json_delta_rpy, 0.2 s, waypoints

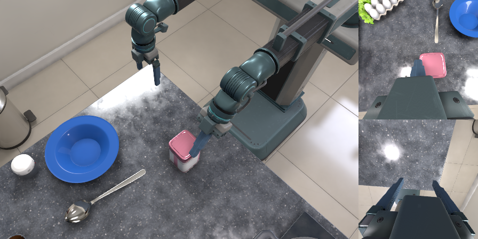R 637 -158 101, 0 0 -100, 0 -100 0, 80. L 735 160 138, 54 -1 -84, 0 -100 1, 0. Camera 999 370 925, -34 -35 -87, -73 68 1

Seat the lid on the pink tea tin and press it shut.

{"right": {"position": {"x": 0.0, "y": 0.0, "z": 0.3}, "rotation": {"roll": 0.0, "pitch": -0.1, "yaw": 0.0}}, "left": {"position": {"x": -2.8, "y": -27.6, "z": 0.4}, "rotation": {"roll": -1.8, "pitch": 0.1, "yaw": 0.0}, "grip": 0.02}}
